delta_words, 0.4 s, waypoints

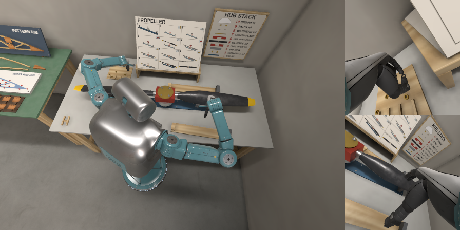R 268 906 549, 0 100 0, 31 0 95, 96, tips 15 -22 118, 21 115 118, 4 117 120. L -359 1140 1090, 0 100 0, 13 0 -99, 3, tips 18 -33 106, 19 -59 107, 7 -44 64. Base. Camera 1199, 4 88 47, 100 -4 0

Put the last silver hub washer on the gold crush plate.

R right 0t500500500 L right 27 up 91 near 32 cw 19 close 3t500494497i500504498m500500500 B500500500
